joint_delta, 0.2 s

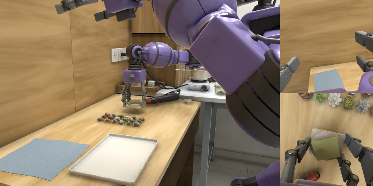R joints 91 59 -46 93 -106 99 -41, 649 -170 51, 0 -1 -100, 100 0 0, 75. L joints 26 82 48 133 58 -64 -131, 597 341 434, 97 -9 -22, -6 -99 13, 128. Torso joints 284. Camera 215 876 364, 35 -91 -23, -93 -36 0

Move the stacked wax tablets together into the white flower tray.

R506502503501506508501492
